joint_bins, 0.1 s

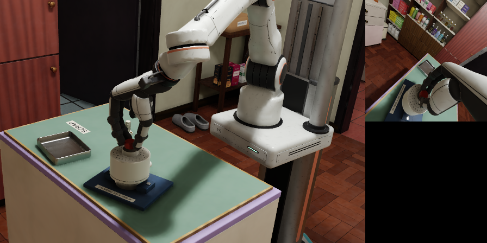R joints -24 29 78 -67 100 78, 666 127 145, -1 0 -100, 23 -97 0, 20, tips 22 45 176, 34 86 178, 8 87 177, -14 58 83, -30 58 75. Torso joints 460. Base. Camera 1233 981 671, -59 -69 -42, -78 62 8

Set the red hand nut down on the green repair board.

128 127 130 128 125 128 9 128 128 128 128 128 128 128 128 128 128 128 127 128 128 127 128 128 128 128
